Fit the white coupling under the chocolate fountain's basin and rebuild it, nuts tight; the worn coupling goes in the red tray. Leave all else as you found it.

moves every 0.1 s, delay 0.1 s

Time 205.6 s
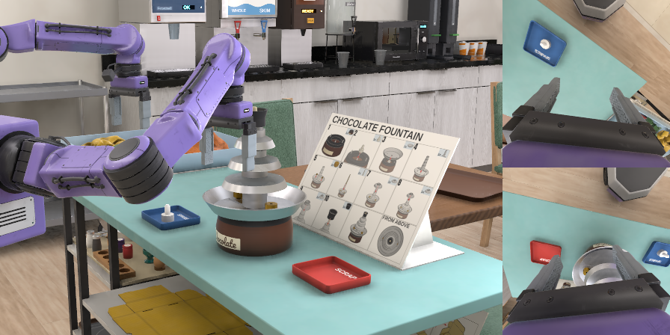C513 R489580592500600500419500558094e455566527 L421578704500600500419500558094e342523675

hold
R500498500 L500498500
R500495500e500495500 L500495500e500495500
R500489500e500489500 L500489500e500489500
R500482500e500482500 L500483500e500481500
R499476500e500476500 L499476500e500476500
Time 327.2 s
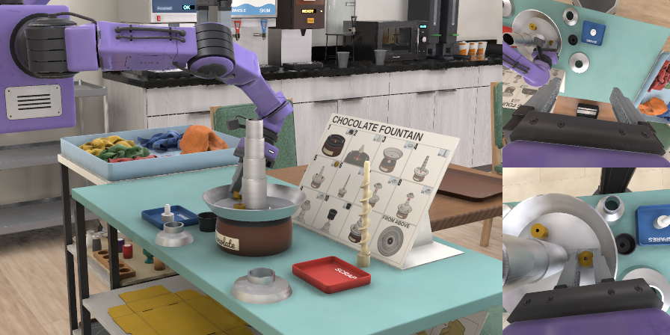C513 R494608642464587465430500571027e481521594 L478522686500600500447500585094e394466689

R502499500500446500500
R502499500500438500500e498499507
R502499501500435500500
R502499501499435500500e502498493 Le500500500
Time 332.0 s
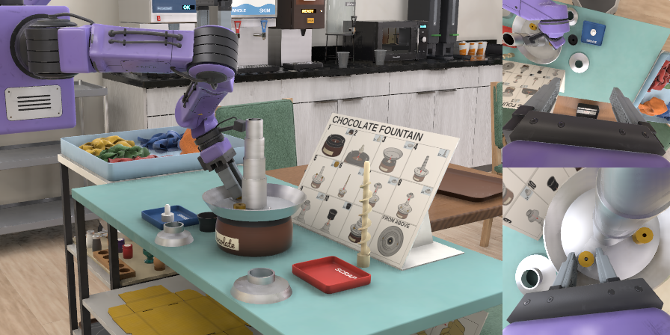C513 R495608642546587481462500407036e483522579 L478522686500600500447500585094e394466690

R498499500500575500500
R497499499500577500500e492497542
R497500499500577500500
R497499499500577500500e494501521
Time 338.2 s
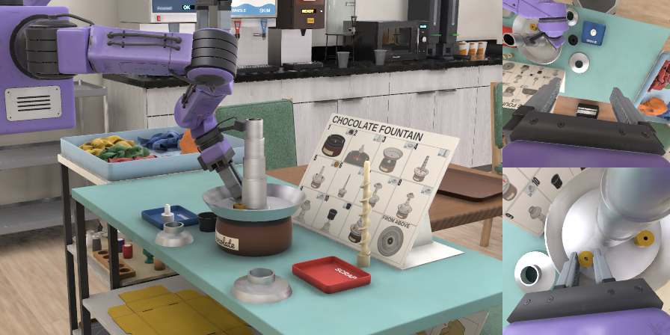C513 R495608642549587497494500400036e483523570 L478521686500600500447500585094e394467690

R498499500500541500500
R498500500499560500500e498499551
R498499500499571500500 Le500500498
R498499500499575500500
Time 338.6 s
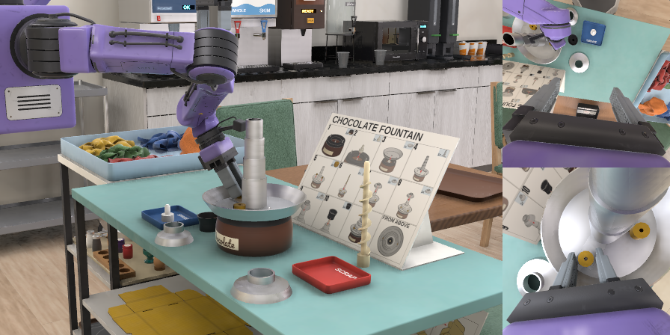C513 R495608642544587477453500412036e483523583 L478521687500600500447500585094e394465690

R498499499500577500500
R498498499500577499500e493497534
R497499500500577500500
R497499500500577500500
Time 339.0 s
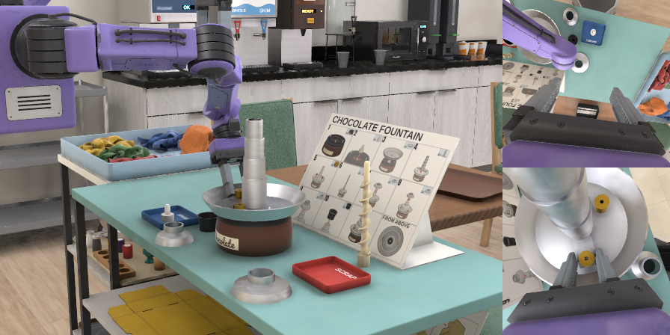C513 R495608641511587451402500478036e481522595 L478522687500600500447500585094e394467689

R498500501500576500500e499503503
R498500501500574500500
R498501500500566501500
R499500500500551500481e505502481
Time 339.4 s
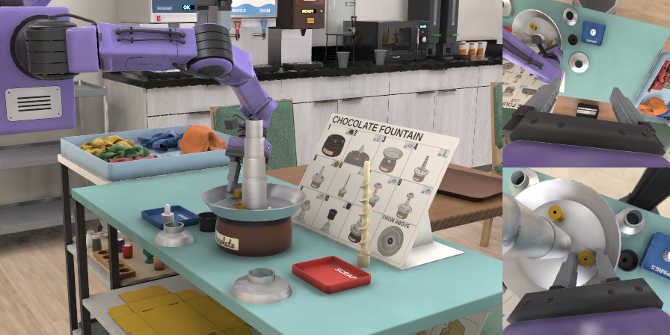C513 R494608642471587459419500559036e481522594 L478522687500600500447500585094e394467689

R500499500500521500500
R500499500500489500500
R501499499500459500500
R502499499500439500500e496500517
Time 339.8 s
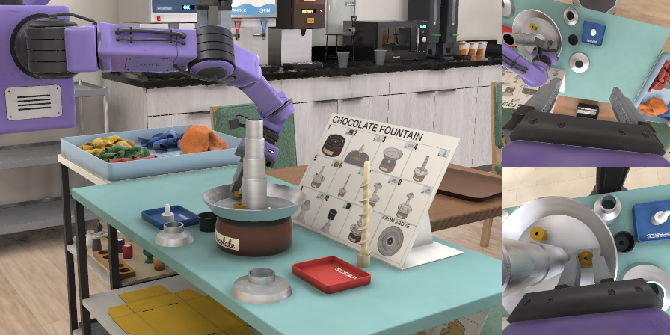C513 R494608642463587467434500575025e481522594 L478522686500600500447500585094e394466689

R502499500500429500500
R502499500500425500500e500499500 Le500502500
R502499501500425500500
R502499501500426500500e505500482 Le500498500
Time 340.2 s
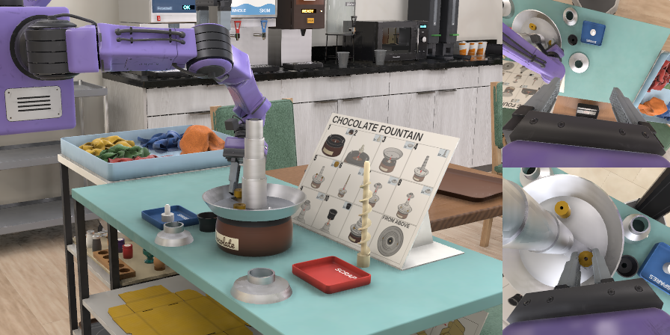C513 R494608641497587450400500507025e481522595 L478522687500600500447500585094e394467689

R501499501500429500500
R501499502500431500500e507503465
R501499502500433500500
R501499502500435500500e505507454
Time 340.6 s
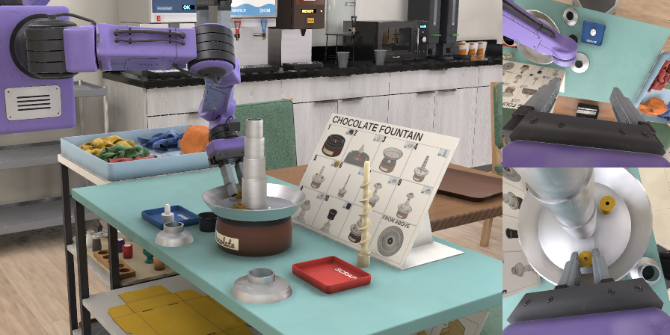C513 R495608642533587463425500433025e483522586 L478522686500600500447500585094e394467689

R501499501499441500500
R501500501499450500500
R500500501499467500500
hold
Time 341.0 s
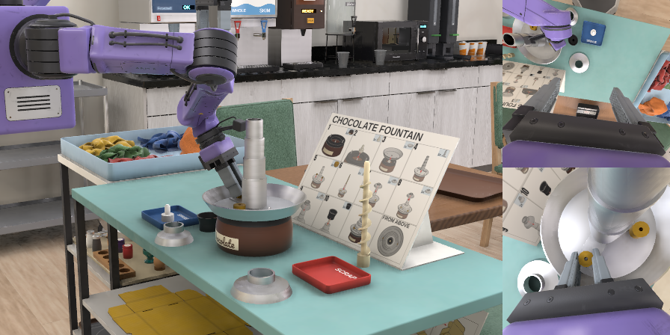C513 R495608642549587490480500402025e483523573 L478521686500600500447500585094e394466689

R500500500
R500500500500498500500
Re500502497
hold
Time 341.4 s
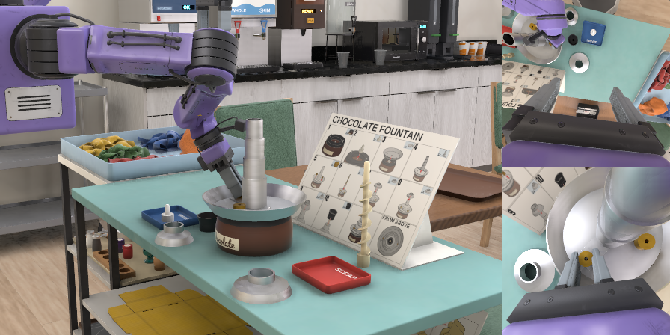C513 R495608642549587495489500401025e483523571 L478522687500600500447500585094e394466689

hold
hold
R500499500500512500511
R499499500500527500500e500500525
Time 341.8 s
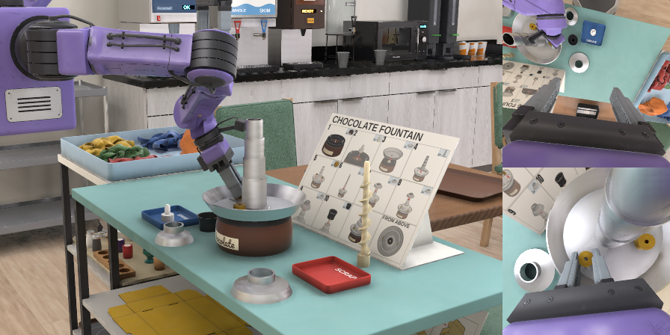C513 R495608642549587495489500401025e483524571 L478522687500600500447500585094e394467689

R499499499500545500500
R498499500500558500500e497496548
R498499500499567500500e495496547
R498499500499571500500
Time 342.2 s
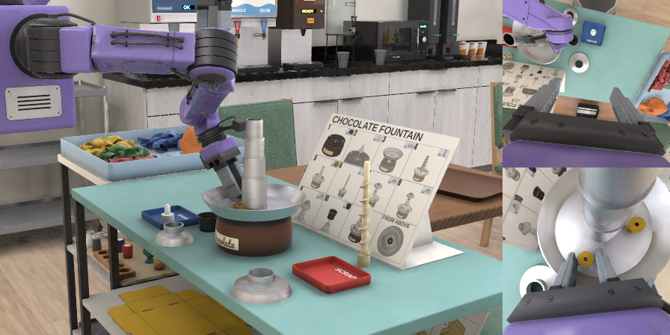C513 R495608642541587472443500418036e483523584 L478522686500600500447500585094e394466689

R497499500500573500500e493499536
R498499500500573500500
R497499499500573500500e495500518
R498499500500573500500
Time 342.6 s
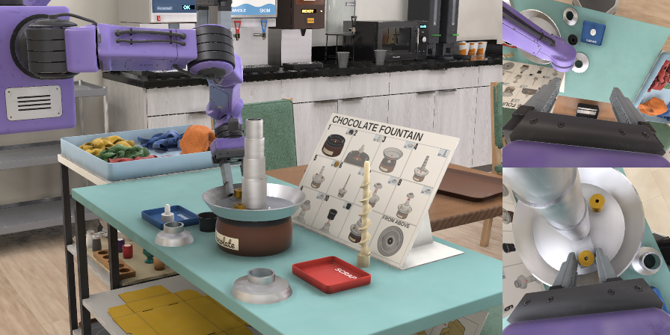C513 R495608642508587451401500485036e481522595 L478522687500600500447500585094e394466689

R497500500500573500500e500502498
R498500501500571500500
R498500501500562500500e505504483
R499500500500548500481
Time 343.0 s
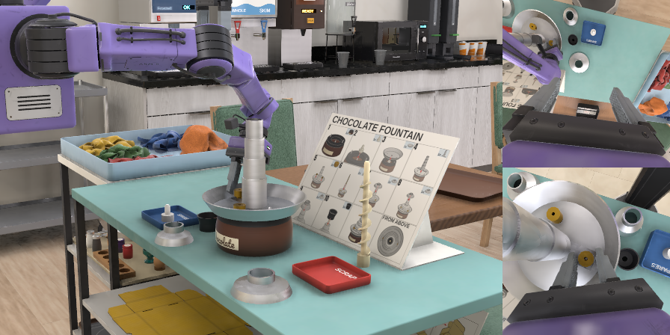C513 R494608642470587460421501561036e481522594 L478522687500600500447500585094e394466689

R499500500501520501500
R500500500501492501500
R501500499500464500500
R502499499500445500500e496501517
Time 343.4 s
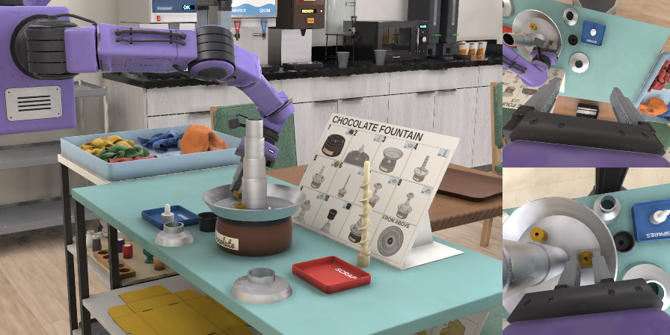C513 R494608642462587468436500576025e481522593 L478522686500600500447500585094e394467689

R502499500500435500500
R502499500500430500500e499499504 Le500500500
R502499501500430500500
R502499501500431500500e503498489
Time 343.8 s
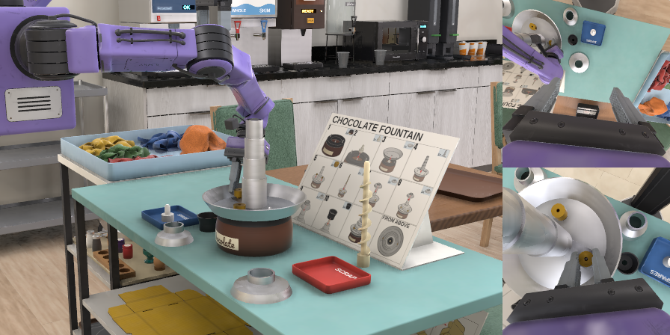C513 R494608641492587451401500516025e480522595 L478521687500600500447500585094e394467689

R501499501500433500500e505500481
R501499502500435500500e506503473
R501499502500437500500
R500499502500438500500e506505461
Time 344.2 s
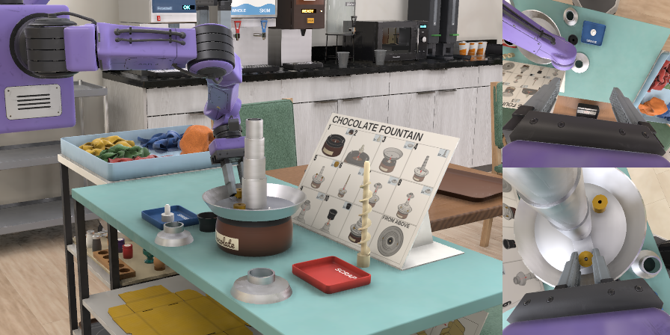C513 R495608642528587459417500444025e482522588 L478522686500600500447500585094e394466689

R500499502500439500500 Le500500500
R500499502500440500500e502508453
R500500502500446500500
R500500501500457500511
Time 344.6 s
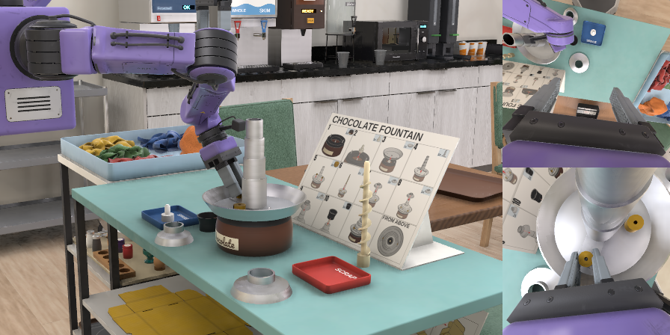C513 R495608642547587486470500404025e483524574 L478521686500600500447500585094e394466689

R499499501500484500500
R499499500500513500500e500502512
R498499500500541500500
R498499500499560500500
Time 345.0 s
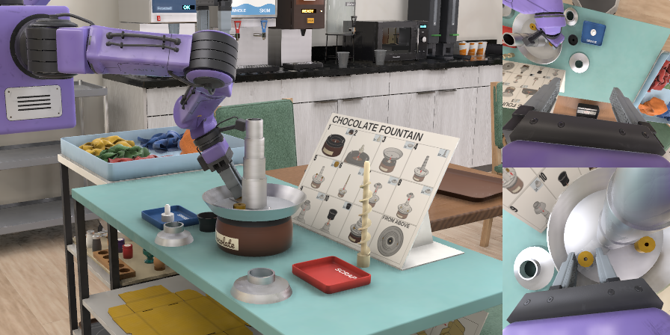C513 R495607642549587493485500401036e483524573 L478522686500600500447500585094e394466689

R498499500499570500500e496497556
R498499500499575500500
R498499499500577500500e493498541
R498499499500577500500
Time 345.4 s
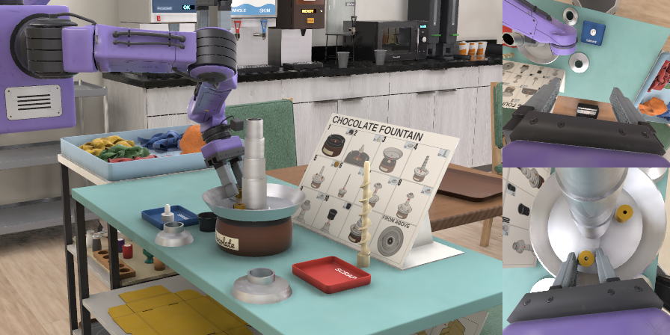C513 R495608642530587460421500439036e482523590 L478522687500600500447500585094e394466689

R498499499500577500500e494499522
R498499500500577500500 Le500500500
R497500500500577500500
R497501501500574500500
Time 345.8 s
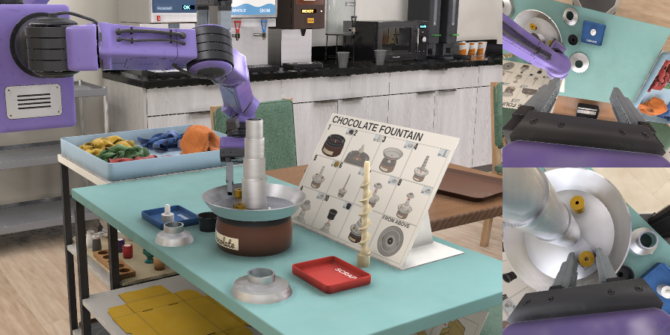C513 R494607641489587451402500521036e480523595 L478522687500600500447500585094e394466689

R498499501500566500500e505502484
R499500501500551501481
R499500500500521501500
R500500500500489500500
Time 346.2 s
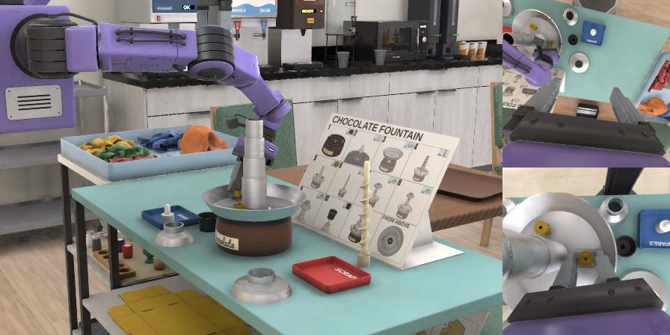C513 R494608642460587470439500580026e482523591 L478522686500600500447500585094e394466689

R501500499500459500500
R502499499500439500500e496500517
R502499500500429500500
R502499500500425500500e500500501
